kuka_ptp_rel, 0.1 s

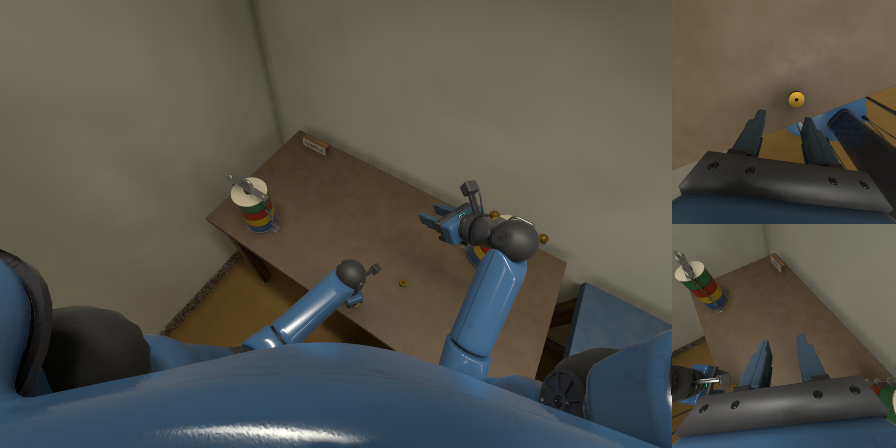R joints 17 -6 134 34 -92 137, 481 -209 1108, 64 39 -66, 59 -81 9, 36. L joints -43 -2 92 -1 -87 158, 337 -16 824, 4 -1 -100, -91 -42 -3, 50. Torso joints 788. Base. Camera 97 5 1697, 50 4 -87, 7 -100 0

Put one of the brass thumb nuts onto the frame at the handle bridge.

L: PTP_REL {A1 -0.87, A2 1.15, A3 -2.03, A4 0.16, A5 0.22, A6 0.03}
